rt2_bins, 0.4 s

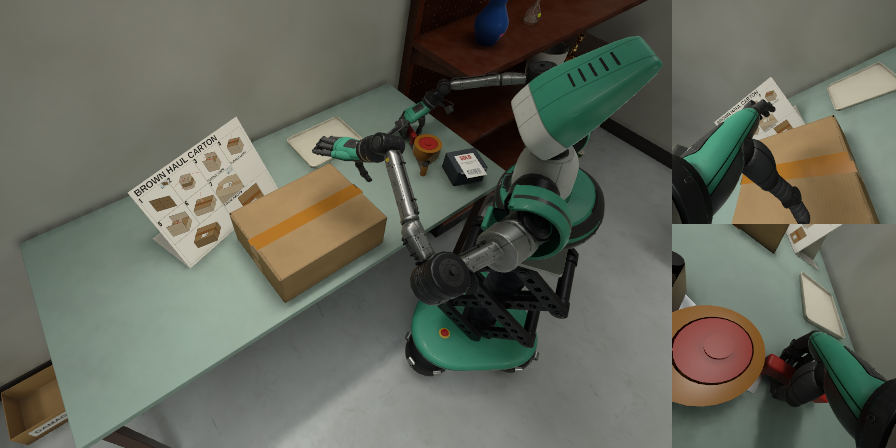R 509 -335 26, 1 0 -100, 72 70 1, 32, tips 15 23 124, 21 70 125, 4 70 125, -13 70 122, -28 74 109. L 549 202 304, 18 -8 -98, -97 17 -19, 96, tips 15 36 106, 21 -130 107, 4 -130 108, -13 -131 104, -31 -125 84. Base. Camera 201 933 1104, 27 -53 -80, -89 -46 1

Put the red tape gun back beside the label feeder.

0 128 128 128 128 128 128 208 128 133 128 128 123 128 128 123 128 128 123 128 128 122 128 128 128 128 128 128 128 0 128 128 128 128 128 128 128 128 128 128 128 128 128 128 128 128 128 128
